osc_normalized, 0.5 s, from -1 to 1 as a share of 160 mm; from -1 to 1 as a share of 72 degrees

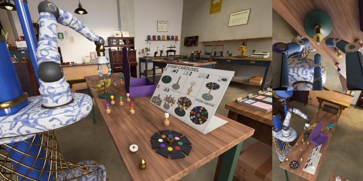R 306 306 1001, 1 0 -100, 57 -82 0, 41, tips 0 -29 146, 25 14 146, -25 14 147. Base. Camera 350 -720 1191, 20 93 -32, 97 -22 -4

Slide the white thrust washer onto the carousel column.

[0.212, -0.179, 0.110, 0.000, 0.000, 0.000, 0.42, 0.000, 0.000, 0.000, 0.000, 0.000, 0.000, 0.000, 0.000, 0.000, 0.000, 0.000, 0.000]
